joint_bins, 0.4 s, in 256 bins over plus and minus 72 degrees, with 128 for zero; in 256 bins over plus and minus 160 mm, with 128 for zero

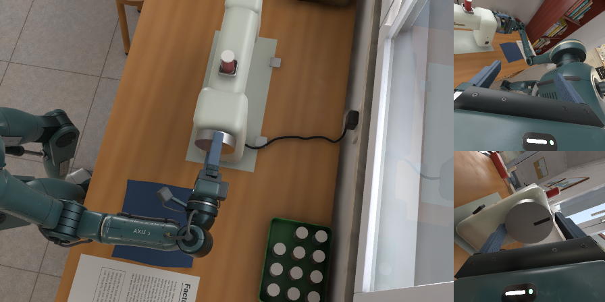R joints 7 12 44 90 -86 90 -155, 461 -366 191, 70 71 0, 14 -13 98, 100. L joints 66 38 -20 122 -59 86 18, 305 72 497, -14 -86 -48, -90 -8 42, 110. Torso joints 410. Camera 313 -670 1122, 17 28 -94, 83 -56 -2

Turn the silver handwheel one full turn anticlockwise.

120 138 140 124 140 138 128 246 128 128 128 128 128 128 128 255 128
